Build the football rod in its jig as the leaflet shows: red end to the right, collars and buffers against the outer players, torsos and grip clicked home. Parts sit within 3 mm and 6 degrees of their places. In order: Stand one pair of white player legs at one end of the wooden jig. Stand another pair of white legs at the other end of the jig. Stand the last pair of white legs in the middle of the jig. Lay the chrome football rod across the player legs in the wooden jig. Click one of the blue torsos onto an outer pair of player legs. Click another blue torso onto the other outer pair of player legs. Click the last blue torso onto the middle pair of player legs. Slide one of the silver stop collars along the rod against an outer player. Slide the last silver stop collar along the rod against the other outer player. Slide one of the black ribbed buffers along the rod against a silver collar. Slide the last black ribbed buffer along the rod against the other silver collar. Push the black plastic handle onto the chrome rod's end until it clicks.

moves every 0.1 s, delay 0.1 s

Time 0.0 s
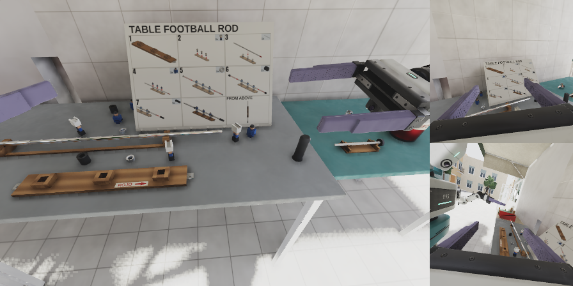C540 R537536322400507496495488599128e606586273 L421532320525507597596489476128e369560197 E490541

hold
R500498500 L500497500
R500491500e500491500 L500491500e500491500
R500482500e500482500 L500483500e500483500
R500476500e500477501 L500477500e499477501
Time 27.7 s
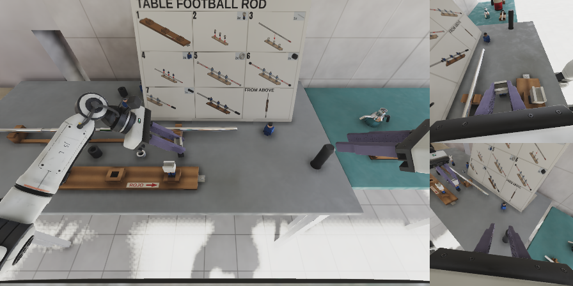C551 R581592323459570558582500558038e622579219 L472620341569571513519500402031e402590263 E500552

L469490495500487499500
L463493493500484500500
L459495493500482500500e478500465
L457496493500482500500e481499464
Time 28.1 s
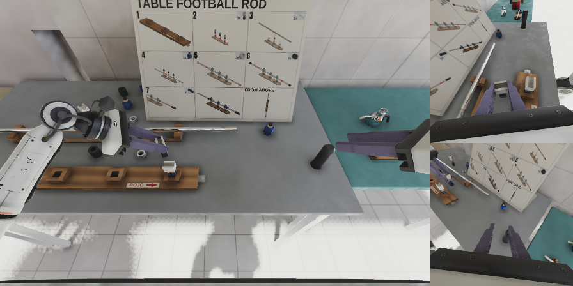C551 R581592323459570558582500558038e622579219 L456616339564571530542500409031e392590249 E500552

L456497493499482500500e481496465
L456497492499482500500e483494465
L457496492500482500500e486494465
L457496493500482500500e490494466
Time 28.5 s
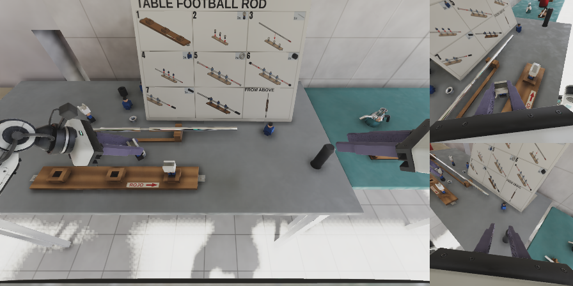C551 R581592323459570558582500558038e622579219 L436614335553571547566500425031e385587233 E500552

L456497493500482500500e493495468
L455497492500482500500e496496469
L455497491500482500500e499498471
L455496491500481500500e503500474
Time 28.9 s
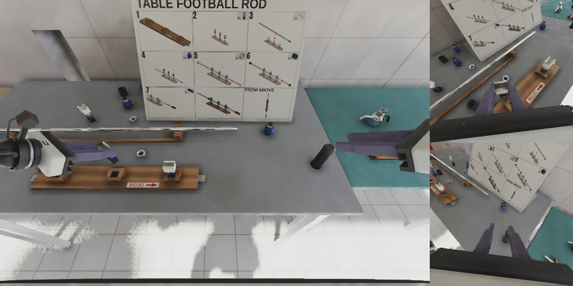C551 R581592323459570558582500558038e622579219 L416613332539570560584499446031e383586219 E500552

L455496491499481501500
L455497491499482501500
L455497491500482500500
L456497491500481500500
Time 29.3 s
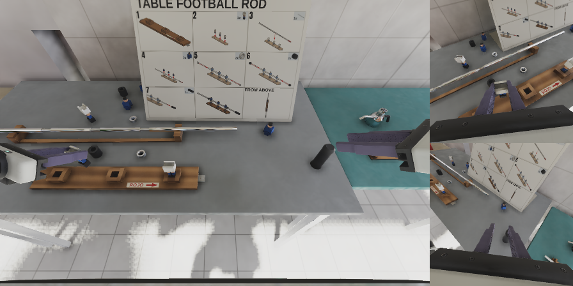C551 R581592323459570558582500558038e622579219 L396611327520570568596499472031e385586210 E500552

L457498491500482501500
L463501492500485501500
L470505493500488500500
L480507496500491500500
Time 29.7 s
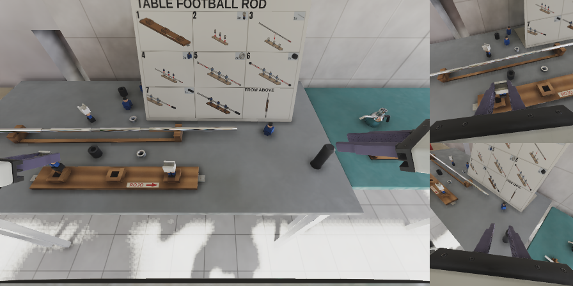C551 R581592323459570558582500558038e622579219 L379611324504570571600500495031e388587205 E500552

L489509498500495500500
L496509499
L499506500
L500503500
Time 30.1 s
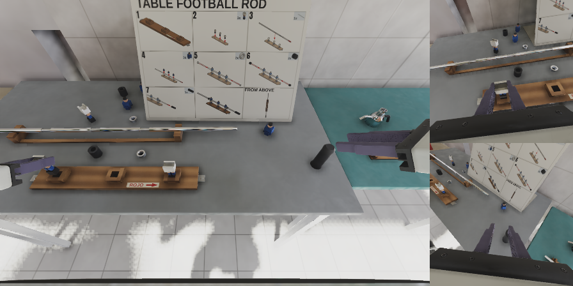C551 R581592323459571558582500558038e622579219 L376615323501570571600499499031e389588204 E500552

hold
hold
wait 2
L501500500499499501500
L501501501497499503500
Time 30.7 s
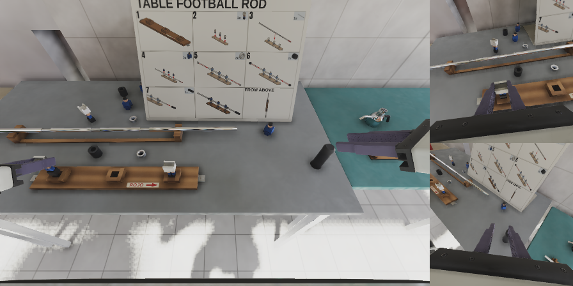C551 R581592323459571558582500558038e622579219 L376615323501571571600500500031e389588204 E500552

L502502502495500505500
L502502502494500506500
L503502502494500506500
L502502502495500506500
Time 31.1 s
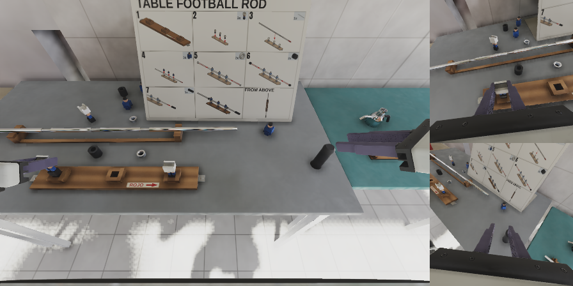C551 R581592323459571558582500558038e622579219 L377616324494576565600507500031e386587209 E500552

L501502501496500504500
L501502500
L501502501
L502501502
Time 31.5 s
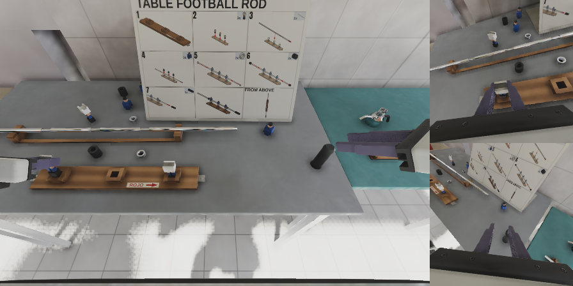C551 R581592323459571558582500558038e622579219 L378617324491578561599512499031e385586211 E500552

L502500501501500499500
L500500499504500497500
L498501498505500495500
L497501497505500494500
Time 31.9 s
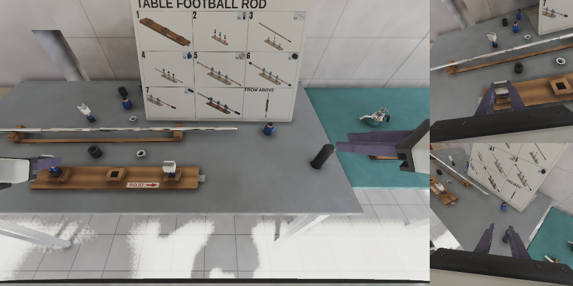C551 R581592323459570558582500558038e622579219 L378617324493576565600509500031e387587208 E500552

L498501497505500494500
L498502497505500495500
L498502498504500496500
L499503499
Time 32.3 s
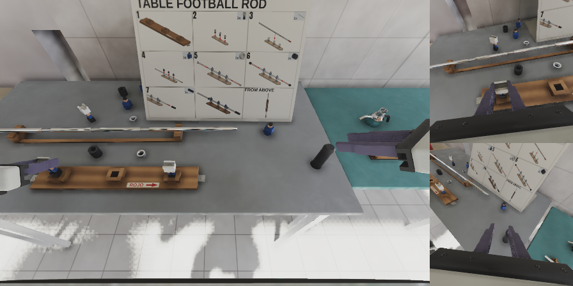C551 R581592323459570558582500558038e622579219 L377617323499571570600501500031e390589204 E500552

L500505500
L500505500
L500505500
L500505500
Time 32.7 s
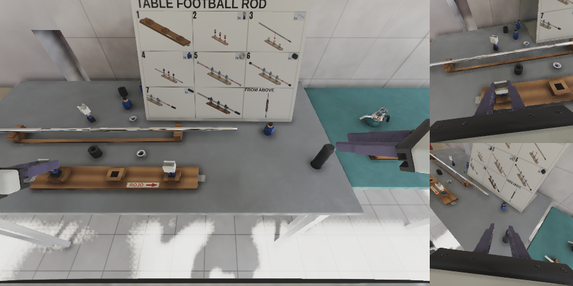C551 R581592323459570558582500558038e622579219 L376619323500571571600500500031e391589203 E500552

L500505500
L500504500
L500503500
hold
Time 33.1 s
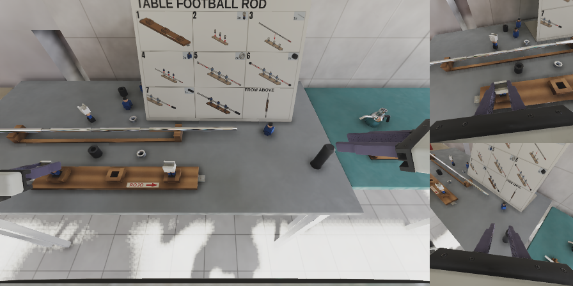C551 R581592323459570558582500558038e622579219 L376621323500571571600500500031e391590203 E500552

hold
L500501500500500500515
hold
hold
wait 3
